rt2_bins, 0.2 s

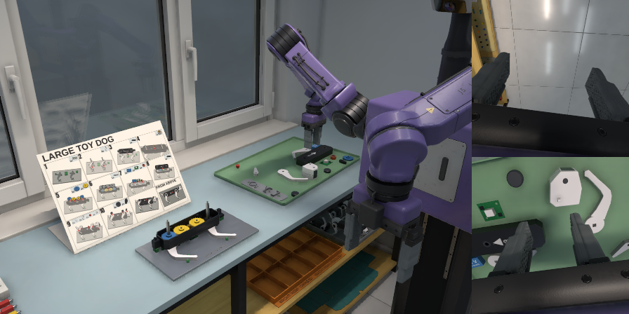R -99 -551 849, 2 0 -100, 98 18 2, 48. L 491 151 1017, 0 0 -100, 0 100 0, 94. Base. Camera 1026 476 1461, -54 -73 -41, -80 60 -1

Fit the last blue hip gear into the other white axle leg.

0 80 125 128 128 128 128 126 128 128 128 128 128 128 0 128 128 128
